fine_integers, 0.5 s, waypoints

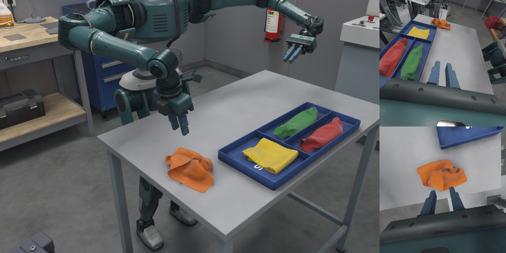R 535 -325 171, 0 23 -97, 100 0 0, 33. L 471 313 208, 2 -87 -50, -100 -1 -2, 15. Base. Camera 1197 -885 665, -65 58 -49, 68 74 -2
53510,-32502,17101,-21037,-20937,-2468,3277,47114,31340,20796,15878,-15891,9390,1489,0,0,0

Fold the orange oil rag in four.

51929,-32241,11116,-21722,-21609,-1078,5682,47109,31337,20790,15894,-15905,9370,1489,-7,-11,0
